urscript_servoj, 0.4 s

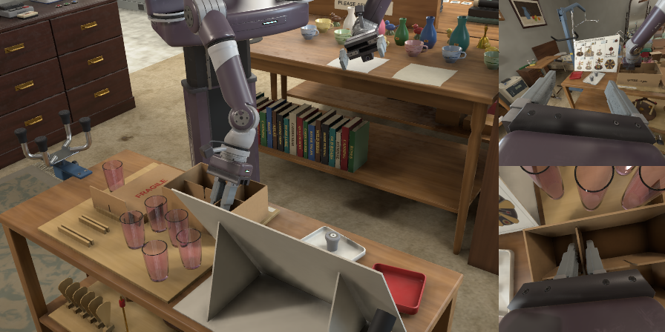R joints -7 62 68 17 124 -33 114, 522 -232 61, 23 -43 -87, -86 -51 2, 20. L joints 61 55 34 114 -93 -84 135, 350 252 303, 83 -56 -7, -54 -76 -37, 94. Torso joints 880. Base. Camera 1592 -537 796, -82 30 -49, 37 93 -5
servoj([-0.1265, 1.0843, 1.1947, 0.3042, 2.1682, -0.5821, 1.9910]) # right
rq_move(201) # right
servoj([1.0652, 0.9597, 0.5958, 1.9970, -1.6213, -1.4722, 2.3484]) # left
rq_move(0) # left
set_torso([0.880])
set_base([0.000, 0.000, 0.0000])

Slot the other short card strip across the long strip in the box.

servoj([-0.1276, 0.9961, 1.2418, 0.3402, 2.1715, -0.5851, 1.9873]) # right
servoj([1.0672, 0.9606, 0.5964, 1.9965, -1.6234, -1.4718, 2.3471]) # left
set_base([0.000, 0.000, 0.0002])
